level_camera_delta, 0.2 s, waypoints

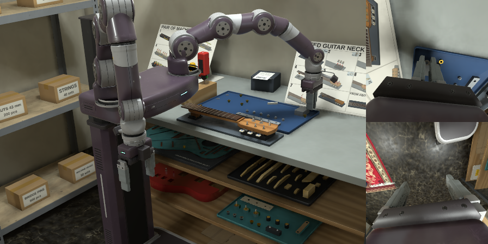R -165 680 1202, 0 100 0, 63 0 78, 94. L 512 723 1840, 0 100 0, -66 0 -75, 15. Base. Camera 767, -2 39 92, 100 5 0

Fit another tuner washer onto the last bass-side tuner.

R500501499500500500500 L477499488501500501499
